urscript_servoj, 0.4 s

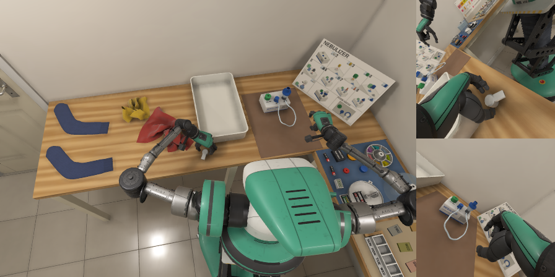R joints 149 77 -137 131 43 -47 63, 537 -245 1033, 44 -1 -90, 89 17 43, 25, tips 15 19 124, 15 74 125, 6 44 74, -10 40 66, -21 39 59. L joints 84 83 -80 114 121 -72 -72, 388 263 903, -1 0 -100, 10 100 0, 45, tips 15 -17 125, 24 -77 126, 6 -77 125, -10 -40 66, -21 -39 59. Torso joints 220. Base. Camera -130 210 1997, 47 4 -88, 10 -100 1
servoj([2.6039, 1.3510, -2.3962, 2.2848, 0.7455, -0.8173, 1.1019]) # right
rq_move(189) # right
set_thumb([0.015, 0.019, 0.124]) # right
set_index([0.015, 0.074, 0.125]) # right
set_middle([0.006, 0.044, 0.074]) # right
set_ring([-0.010, 0.040, 0.066]) # right
set_little([-0.021, 0.039, 0.059]) # right
servoj([1.4648, 1.4444, -1.4045, 1.9825, 2.1142, -1.2620, -1.2493]) # left
rq_move(135) # left
set_thumb([0.015, -0.017, 0.125]) # left
set_index([0.024, -0.077, 0.126]) # left
set_middle([0.006, -0.077, 0.125]) # left
set_ring([-0.010, -0.040, 0.066]) # left
set_little([-0.021, -0.039, 0.059]) # left
set_torso([0.220])
set_base([0.000, 0.000, 0.0000])

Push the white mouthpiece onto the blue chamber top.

rq_move(188) # right
set_thumb([0.016, 0.019, 0.124]) # right
set_ring([-0.010, 0.041, 0.066]) # right
servoj([1.4389, 1.4402, -1.4164, 1.9774, 2.1010, -1.2325, -1.2699]) # left
rq_move(142) # left
set_thumb([0.015, -0.018, 0.125]) # left
set_index([0.024, -0.075, 0.126]) # left
set_middle([0.006, -0.075, 0.125]) # left
set_ring([-0.010, -0.040, 0.065]) # left
set_little([-0.022, -0.040, 0.059]) # left
set_base([0.000, 0.000, 0.0001])
